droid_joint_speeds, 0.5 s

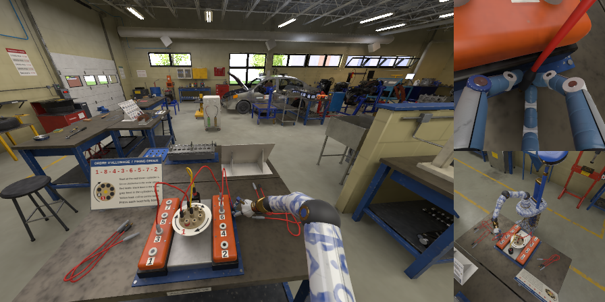R joints 2 59 21 81 57 34 -17, 652 285 30, 22 73 -64, 92 -37 -11, 13, tips 0 -17 146, 9 8 143, -12 9 145. Torso joints 557. Base. Camera 29 174 751, 86 22 -46, 25 -97 0

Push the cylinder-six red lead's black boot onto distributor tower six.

[0.00, 0.00, 0.00, 0.00, 0.00, 0.00, 0.01, 1.00, 0.000, 0.003, -0.001, 0.017, 0.004, 0.014, -0.017, 0.003, 0.013, 0.000, 0.000, 0.000, 0.000]
